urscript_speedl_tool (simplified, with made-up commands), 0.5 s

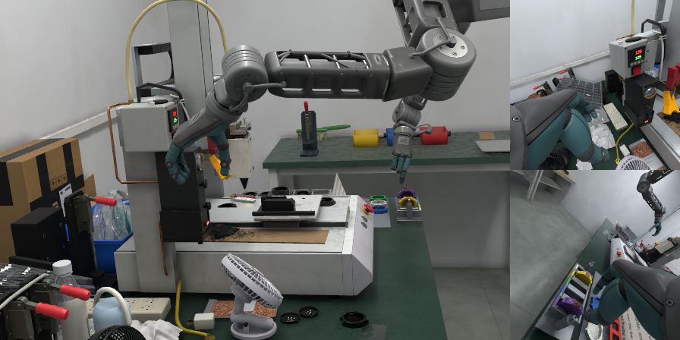R 441 530 1907, -18 98 -6, -24 -10 -97, 19, tips 15 23 125, 15 71 126, 7 43 74, -10 40 66. L -114 261 1091, 5 94 33, 99 0 -16, 60, tips 15 -9 125, 21 -84 125, 5 -84 125, -13 -85 122. Base. Camera 629, -2 24 97, 100 7 0

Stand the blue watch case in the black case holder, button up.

right: speedl(in_tool([-0.034, 0.029, -0.017, 0.01, 0.19, 0.67]), a=5)
right: rq_move(145)
right: set_thumb([0.002, -0.004, 0.000])
right: set_index([0.000, 0.003, 0.000])
right: set_middle([0.000, 0.000, 0.000])
right: set_ring([0.000, 0.000, 0.000])
left: speedl(in_tool([0.000, 0.000, 0.000, 0.00, 0.00, 0.00]), a=5)
left: rq_move(96)
left: set_thumb([0.000, 0.000, 0.000])
left: set_index([0.000, 0.000, 0.000])
left: set_middle([0.000, 0.000, 0.000])
left: set_ring([0.000, 0.000, 0.000])
set_base([0.000, 0.000, 0.000])
